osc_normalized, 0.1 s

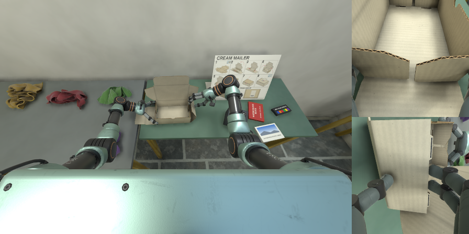R 560 -110 115, -4 73 -68, -4 68 74, 46, tips 0 -32 146, 12 31 147, -12 31 147. L 547 128 33, 5 -88 -47, -100 -6 0, 126, tips 0 84 140, 12 -80 143, -12 -77 145. Base. Head 0 60. Camera 121 0 711, 50 0 -87, 0 -100 0

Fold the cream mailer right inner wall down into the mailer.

[-0.004, 0.067, 0.009, 0.000, 0.000, 0.000, 0.28, 0.000, 0.000, 0.000, 0.000, 0.000, 0.000, 0.000, 0.000, 0.000, 0.000, 0.002, 0.000, 0.000, 0.000, 0.000, -1.00, 0.000, -0.014, 0.006, 0.000, 0.036, 0.008, 0.000, 0.019, 0.000, 0.000, 0.000, 0.000, 0.000, 0.000]
